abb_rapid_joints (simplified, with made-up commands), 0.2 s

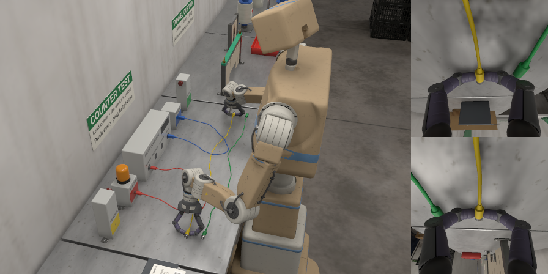R joints 5 22 9 73 16 -76 -27, 319 -587 0, 0 -42 -91, 100 1 0, 11, tips 0 -15 129, 0 13 130. L joints 11 15 -38 87 -9 -101 44, 315 282 0, 0 42 -91, -100 -1 0, 12, tips 0 15 130, 0 -13 131. Torso joints 642. Base. Camera -60 1341 1289, 22 -78 -59, -96 -26 -1
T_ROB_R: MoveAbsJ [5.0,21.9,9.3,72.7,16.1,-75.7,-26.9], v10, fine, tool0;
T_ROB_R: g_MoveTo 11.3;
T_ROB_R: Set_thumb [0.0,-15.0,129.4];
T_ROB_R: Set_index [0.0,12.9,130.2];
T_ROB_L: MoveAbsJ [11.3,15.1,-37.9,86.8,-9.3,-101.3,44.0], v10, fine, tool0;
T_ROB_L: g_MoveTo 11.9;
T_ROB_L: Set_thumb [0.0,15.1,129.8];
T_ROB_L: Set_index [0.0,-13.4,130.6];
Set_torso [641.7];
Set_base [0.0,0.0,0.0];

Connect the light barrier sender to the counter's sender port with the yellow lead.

T_ROB_R: MoveAbsJ [5.0,21.8,9.4,72.5,16.0,-75.6,-27.0], v10, fine, tool0;
T_ROB_R: g_MoveTo 0.0;
T_ROB_R: Set_thumb [0.0,1.0,118.4];
T_ROB_R: Set_index [0.0,-12.1,111.2];
T_ROB_L: MoveAbsJ [11.2,15.1,-38.0,86.5,-9.3,-100.9,44.0], v10, fine, tool0;
T_ROB_L: g_MoveTo 0.0;
T_ROB_L: Set_thumb [0.0,2.1,120.8];
T_ROB_L: Set_index [0.0,7.6,115.6];
Set_base [0.0,0.2,0.0];
